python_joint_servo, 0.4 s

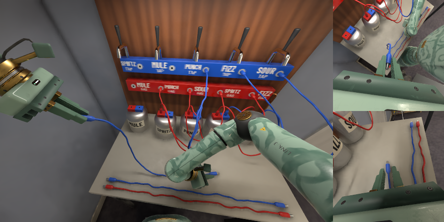R joints 78 8 -129 105 125 -141 67, 304 -203 53, 11 -80 -59, -99 -14 0, 20. L joints 74 68 -36 131 149 -113 -153, 346 225 399, 13 -46 -88, -96 -27 -1, 15. Torso joints 374. Base. Camera 136 -1 615, 72 -1 -69, -2 -100 0
right.servo_j([1.368, 0.139, -2.256, 1.830, 2.186, -2.460, 1.174])
right.gripper.move(0.020)
left.servo_j([1.286, 1.192, -0.625, 2.282, 2.607, -1.971, -2.663])
left.gripper.move(0.015)
torso.move(0.374)
base.move(0.000, 0.000, 0.000)

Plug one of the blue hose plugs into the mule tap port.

right.servo_j([1.321, 0.176, -2.244, 1.802, 2.103, -2.463, 1.127])
left.servo_j([1.287, 1.191, -0.625, 2.282, 2.607, -1.971, -2.662])
left.gripper.move(0.000)
